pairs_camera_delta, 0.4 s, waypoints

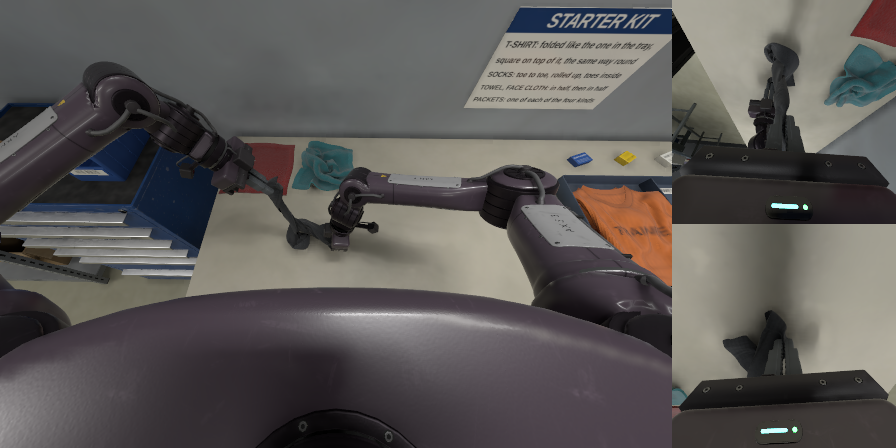R -3 63 735, -15 45 88, 0 89 -45, 4. L -166 -88 546, 54 37 76, -2 -89 46, 4. Base. Head 0 63. Camera 716, 0 -45 -89

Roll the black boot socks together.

R: position x=+0 y=+0 z=-1 rotation rx=+0.0 ry=+0.1 rz=-0.1 grip=+2 | L: position x=-2 y=-2 z=-1 rotation rx=-0.1 ry=-0.1 rz=+0.1 grip=+2 | base forward=+0 left=+0 turn_left=+0.0 | head pan=+0.1 tilt=+0.0
